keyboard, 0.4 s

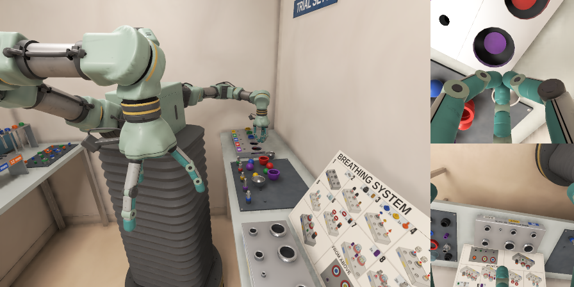R -124 246 355, 0 100 0, 31 0 95, 142, tips 0 -82 147, 71 41 147, -71 41 147. L 237 493 1189, 0 100 0, 45 0 89, 1, tips 0 9 147, 7 -4 147, -7 -4 147. Base. Camera 583, -2 39 92, 100 5 0

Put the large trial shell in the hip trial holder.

L> d22 f3 s26 e3 z55 thumb 0 32 0 index 29 -17 0 middle -29 -16 0
